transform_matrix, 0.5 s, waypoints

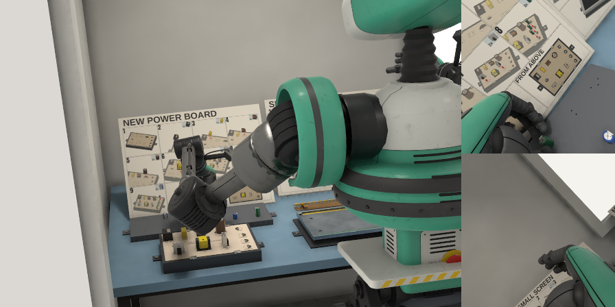R 528 -167 1207, 56 82 -5, 82 -56 11, 96, tips 15 -12 123, 21 106 124, 4 106 125, -13 107 122, -28 104 102. L 614 331 849, 0 0 -100, -94 33 0, 18, tips 15 -30 124, 23 -63 125, 7 -63 125, -10 -40 66, -22 -39 60. Base. Camera -989 482 1505, 94 -13 -31, -16 -99 -6
right matrix: -0.067 0.823 0.564 0.528 0.102 -0.556 0.825 -0.167 0.993 0.112 -0.047 1.207; gripper: 0.096; thumb: 0.015 -0.012 0.123; index: 0.021 0.106 0.124; middle: 0.004 0.106 0.125; ring: -0.013 0.107 0.122; little: -0.028 0.104 0.102
left matrix: -0.330 -0.944 -0.001 0.614 -0.944 0.330 -0.003 0.331 0.003 0.000 -1.000 0.849; gripper: 0.018; thumb: 0.015 -0.030 0.124; index: 0.023 -0.063 0.125; middle: 0.007 -0.063 0.125; ring: -0.010 -0.040 0.066; little: -0.022 -0.039 0.060
base: 0.000 0.000 0.000

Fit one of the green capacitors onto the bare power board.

right matrix: -0.067 0.822 0.565 0.528 0.103 -0.558 0.824 -0.167 0.992 0.113 -0.047 1.208
left matrix: -0.332 -0.943 -0.001 0.614 -0.943 0.332 -0.004 0.331 0.004 0.000 -1.000 0.839; gripper: 0.002; thumb: 0.015 -0.036 0.124; index: 0.023 -0.054 0.125; middle: 0.007 -0.053 0.125; little: -0.021 -0.039 0.059
